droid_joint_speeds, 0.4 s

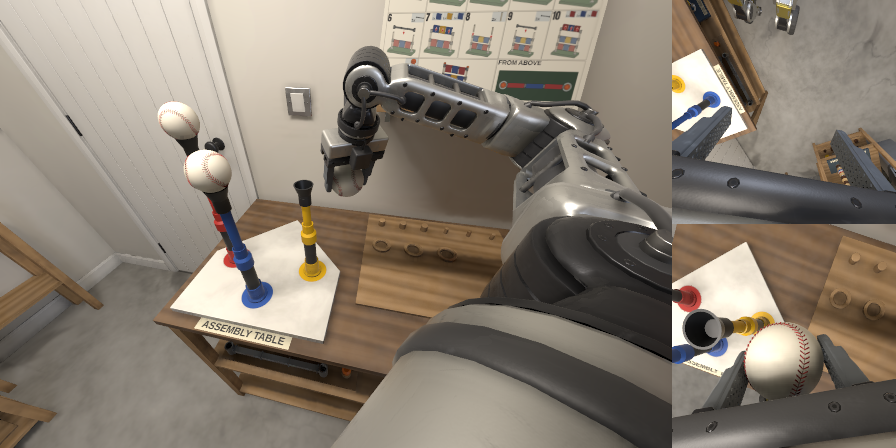R joints 91 80 -74 119 -98 97 61, 404 -370 341, 28 -12 -95, -39 -92 0, 72. L joints 160 40 -112 100 -35 107 -122, 292 177 570, 0 0 -100, 0 100 0, 110. Torso joints 483. Base. Head -43 40. Camera 102 -58 585, 56 -52 -64, -68 -73 0

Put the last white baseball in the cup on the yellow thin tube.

[0.27, -0.64, -0.07, -0.53, 0.07, 0.12, -0.27, 0.44, 0.00, -0.01, 0.00, -0.01, 0.00, 0.01, 0.00, 0.00, -0.003, 0.000, 0.000, 0.000, 0.00, 0.00]
